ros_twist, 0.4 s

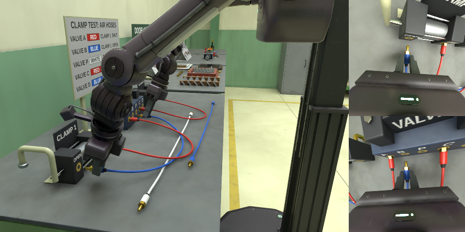R 537 46 47, 34 24 -91, 0 -97 -26, 14. L 536 466 46, 35 -24 -91, 0 -97 26, 14. Base. Camera 241 1004 382, 18 -93 -32, -98 -19 0

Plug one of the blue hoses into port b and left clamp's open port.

right_twist: {linear: {x: 0.025, y: 0.000, z: -0.002}, angular: {x: 0.00, y: -0.02, z: 0.02}}
right_gripper: {position: 0.000}
left_twist: {linear: {x: 0.024, y: -0.001, z: 0.001}, angular: {x: 0.00, y: 0.00, z: -0.02}}
left_gripper: {position: 0.000}
cmd_vel: {linear: {x: 0.000, y: 0.000}, angular: {z: 0.000}}
